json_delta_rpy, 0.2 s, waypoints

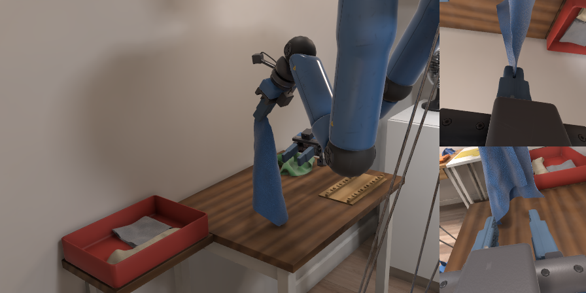R 489 -122 144, -5 98 -20, 100 5 0, 44. L 481 38 322, 59 -1 -81, 4 100 2, 2. Base. Camera -375 1067 702, 66 -67 -33, -72 -69 -5

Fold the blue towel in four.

{"right": {"position": {"x": 9.7, "y": 7.8, "z": -1.8}, "rotation": {"roll": 0.1, "pitch": 0.0, "yaw": 3.2}}, "left": {"position": {"x": -0.3, "y": -0.2, "z": 0.0}, "grip": 0.04}, "base": {"forward": -0.1, "left": 0.2, "turn_left": 0.0}}
